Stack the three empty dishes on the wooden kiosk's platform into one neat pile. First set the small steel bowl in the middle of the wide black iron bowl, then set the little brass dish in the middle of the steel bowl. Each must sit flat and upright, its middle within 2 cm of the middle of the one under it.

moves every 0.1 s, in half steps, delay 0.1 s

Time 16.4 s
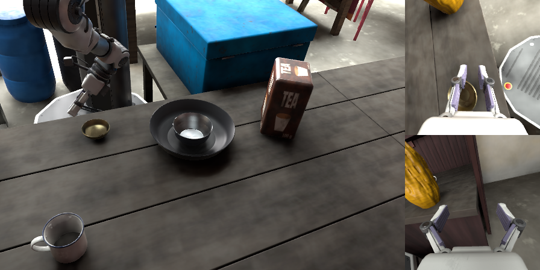C543 R276676428547507412413521455096e283603493 L418674455444575464481530593025e433577421

L564500523500476502500
L557500521500480500500
L545502518500484500500
L527500509
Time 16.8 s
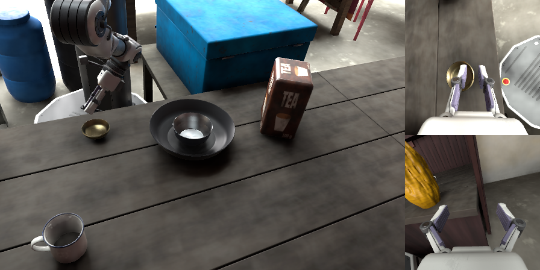C543 R276676428547507412413521455096e283603493 L430674459449575457468530590025e445586422

L511500505
L502500500500498500500
hold
hold
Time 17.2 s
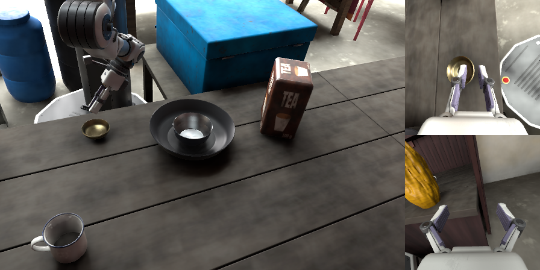C543 R276676428547507412413521455096e283603493 L431674459450574455466530589025e446587422

hold
L499516496
L496532491
L495544488
L495540488
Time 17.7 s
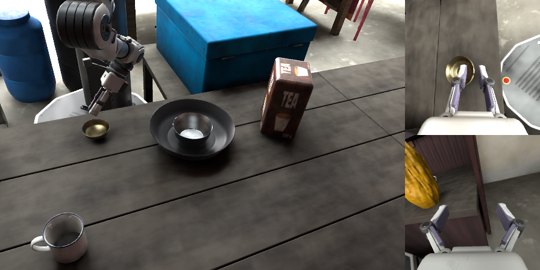C543 R276676428547507412413521455096e283603493 L430678458450574455465530589025e445589424

L496532491
L498522493
L499514496
hold
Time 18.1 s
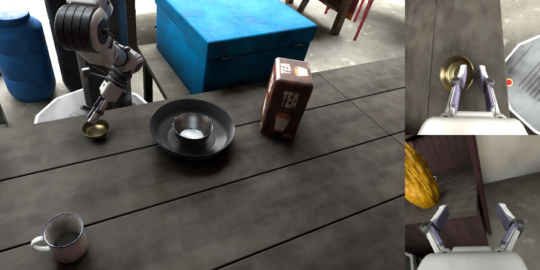C543 R276676428547507412413521455096e283603493 L429683456450574455466530589025e444590425

L502500500
L501498502500500500475
hold
hold
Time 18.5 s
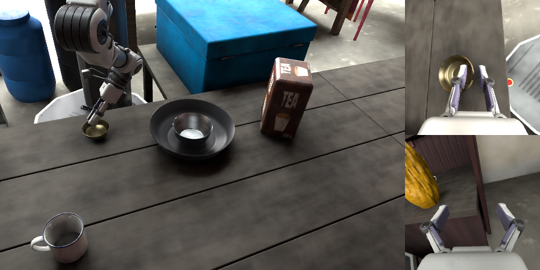C543 R276676428547507412413521455096e283603493 L429684456450574455466530589022e443591425

hold
hold
hold
L502484500500498500500
L502466500500494502500
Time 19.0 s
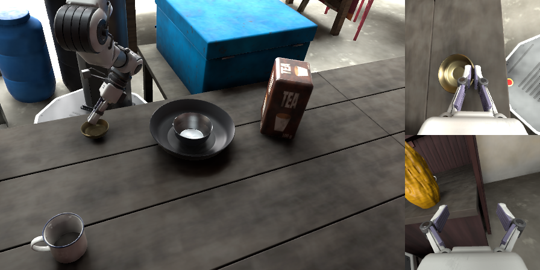C543 R276676428547507412413521455096e283603493 L429684456450575456466530589006e443590425

L506450500500486502500
L511440499501478504500
L521430497503468505500
L534426496504460507500
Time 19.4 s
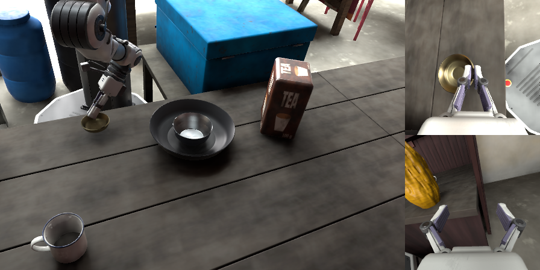C543 R276676428547507412413521455096e283603493 L431675456454574451456529585006e443585422

L553432493504456507500
L570444491504456507500
L585464489504456507500
L594480489504456507500
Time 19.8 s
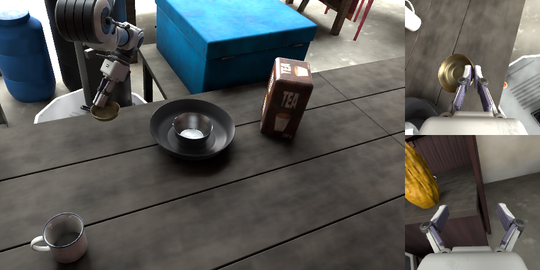C543 R276676428547507412413521455096e283603493 L441663454465575443434523571006e455581419

L598492490505454505500
L598496490505456505500
L598498490505456505500
L598498490505456505500
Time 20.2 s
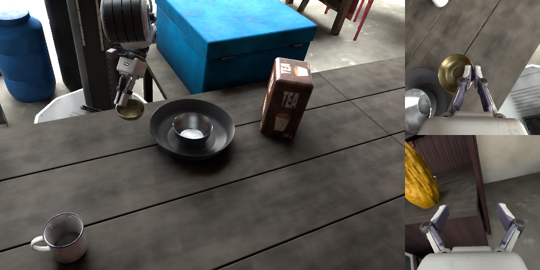C543 R276676428547507412413521455096e283603493 L458661452479576438415518550006e478578421

L598496490505456505500
L596496489505456505500
L595496491505454505500
L595498491505456505500
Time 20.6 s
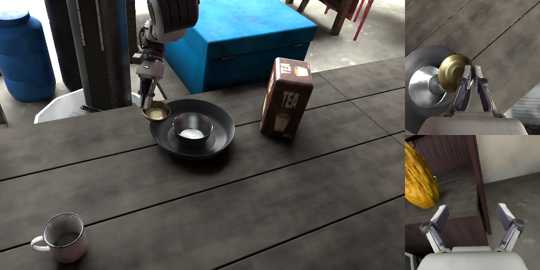C543 R276676428547507412413521455096e283603493 L474661450492577436405514528006e495572425

L591498492505458505500
L587500491505460505500
L576502494505464505500
L563506495503470505500
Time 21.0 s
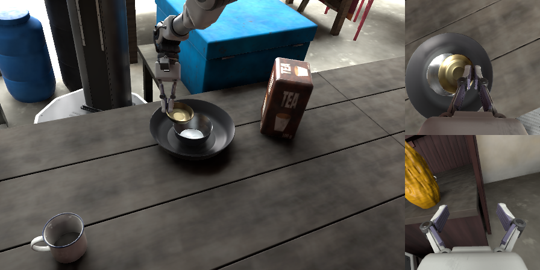C543 R276676428547507412413521455096e283603493 L493661448508579440400509498006e521559440

L544510497503478503500
L530510497502484500500
L515506500
L506502501500496500500
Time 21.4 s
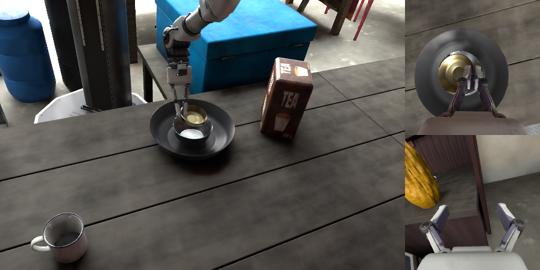C543 R276676428547507412413521455096e283603493 L501663447515581443401507484006e526557445

hold
hold
hold
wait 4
L500512500500500498500
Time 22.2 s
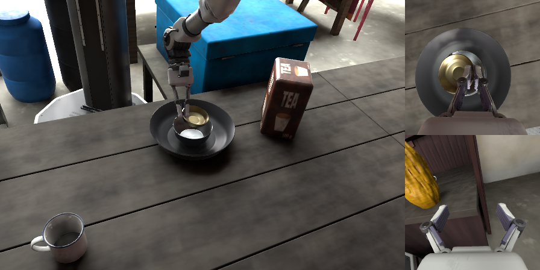C543 R276676428547507412413521455096e283603493 L502663447515581443402507484006e526557445

L500528498
L499540496501500496500
L499542496
L499540498499500496500
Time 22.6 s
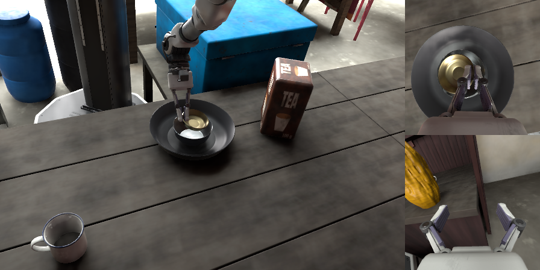C543 R276676428547507412413521455096e283603493 L502669446516581443402508484006e514564435

L498536500499500496500
L500530500
L502524500
L501518502
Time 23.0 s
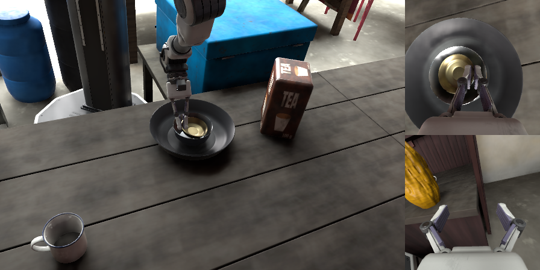C543 R276676428547507412413521455096e283603493 L502675446518580442402510484006e505571430

L501512502
L500506502
hold
hold
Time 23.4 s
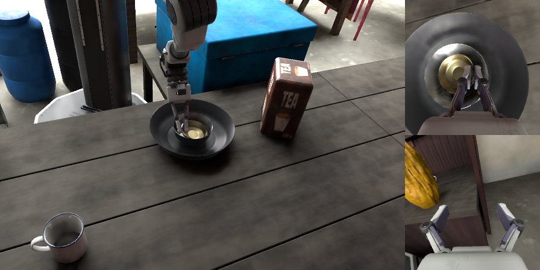C543 R276676428547507412413521455096e283603493 L502678446518580443402510484006e502574429

hold
hold
L500502502500502500500
L497504503500504500500
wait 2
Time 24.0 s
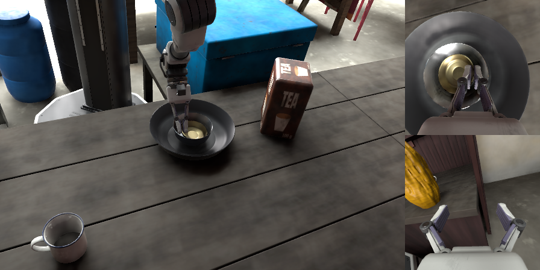C543 R276676428547507412413521455096e283603493 L502679446517580443402510485006e501574429

L500500500500502500500
hold
hold
hold
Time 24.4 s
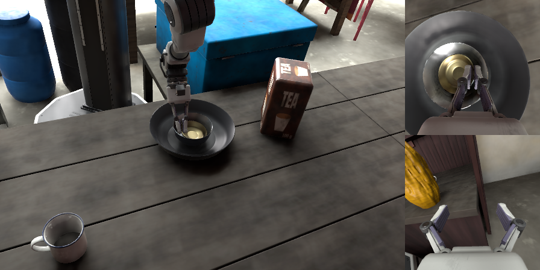C543 R276676428547507412413521455096e283603493 L502679446517580442402511486006e501575429

L504498501500500500510
L506496501
L506480501
L503462503
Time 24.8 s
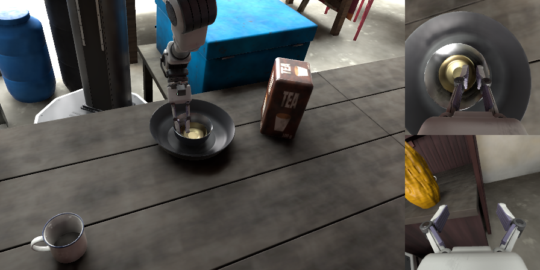C543 R276676428547507412413521455096e283603493 L502678446517580442402511486016e503573430

L500438508
L498422516
L488418538
L482424562498500501540
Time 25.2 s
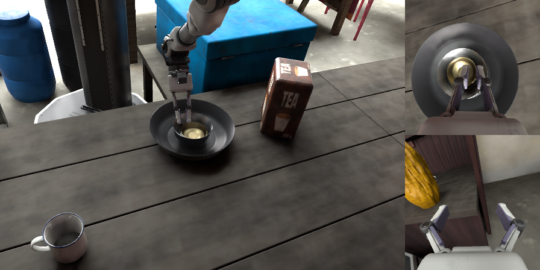C543 R276676428547507412413521455096e283603493 L502665449517580443402511486016e520561440

L478440577498500501540
L479454573498500501540
L482468562500500500540
L486478546500500500520
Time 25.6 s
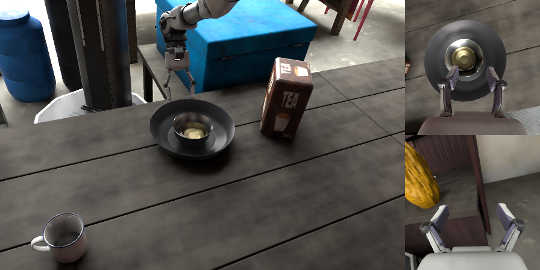C543 R276676428547507412413521455096e283603493 L498656462517580442402510486071e527562447

L493488529
hold
hold
hold
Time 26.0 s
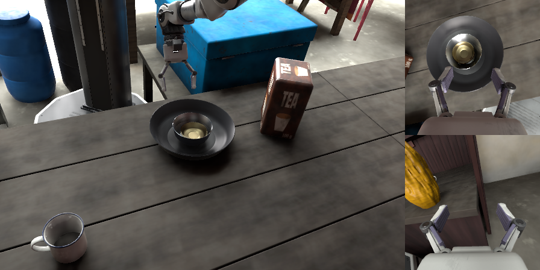C543 R276676428547507412413521455096e283603493 L497654465516580442402510486080e525565446

hold
hold
hold
hold
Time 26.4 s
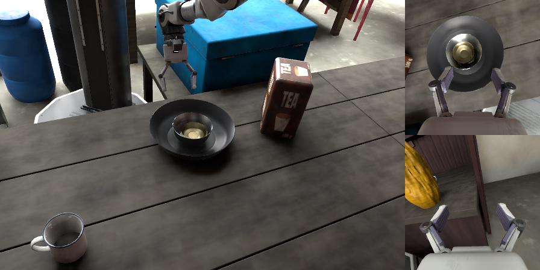C543 R276676428547507412413521455096e283603493 L497654465517580442402510486080e525565445

hold
hold
hold
hold
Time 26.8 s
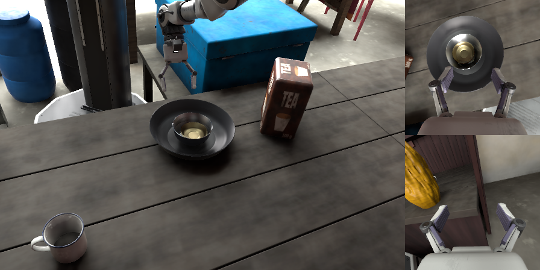C543 R276676428547507412413521455096e283603493 L497654465517580442402510486080e525565445

done
